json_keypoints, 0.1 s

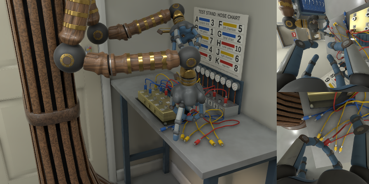R 375 -317 934, 12 17 -98, 62 -78 -6, 0, tips 0 -9 162, 118 0 175, 0 9 162, -115 0 177. L 502 -110 1147, -23 -80 -56, -58 57 -58, 52, tips 0 36 178, 36 0 178, 0 -36 179, -36 0 179. Camera -202 -1204 1485, 35 86 -38, 92 -39 -3
{"right": {"points": [360.3, -337.7, 1050.9, 368.6, -308.8, 934.3, 381.0, -324.5, 933.0], "thumb": [0.0, -8.6, 161.8], "index": [118.4, 0.5, 175.5], "middle": [0.1, 9.2, 161.8], "ring": [-114.9, -0.2, 176.9]}, "left": {"points": [529.1, -14.6, 1214.0, 481.2, -89.9, 1126.1, 522.4, -130.9, 1168.0], "thumb": [0.0, 35.5, 178.5], "index": [35.8, 0.1, 178.4], "middle": [-0.1, -35.7, 178.6], "ring": [-35.6, 0.1, 178.6]}}

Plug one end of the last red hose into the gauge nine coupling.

{"right": {"points": [372.7, -333.3, 1063.6, 385.3, -292.4, 951.1, 399.9, -306.8, 949.3], "thumb": [0.0, 8.4, 146.8], "index": [115.9, 0.4, 176.8], "middle": [0.1, -16.8, 136.8], "ring": [-115.0, -0.2, 176.8]}, "left": {"points": [528.7, -15.7, 1212.2, 481.1, -91.0, 1124.2, 522.4, -132.0, 1166.1], "thumb": [0.0, 36.4, 177.7], "index": [36.2, 0.1, 178.6], "middle": [0.0, -35.3, 178.6], "ring": [-35.9, 0.1, 178.4]}}
